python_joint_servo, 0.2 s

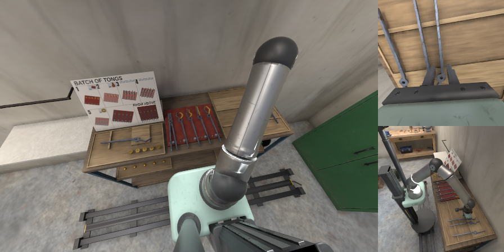R joints 29 43 -17 90 15 50 -48, 474 -375 65, 0 0 -100, 6 100 0, 28. Torso joints 508. Base. Camera 0 137 685, 52 -10 -85, -19 -98 0
arm.servo_j([0.510, 0.742, -0.292, 1.574, 0.254, 0.865, -0.835])
arm.gripper.move(0.028)
torso.move(0.508)
base.move(0.000, 0.000, 0.000)

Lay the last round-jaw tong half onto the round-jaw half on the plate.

arm.servo_j([0.512, 0.751, -0.287, 1.594, 0.258, 0.836, -0.839])
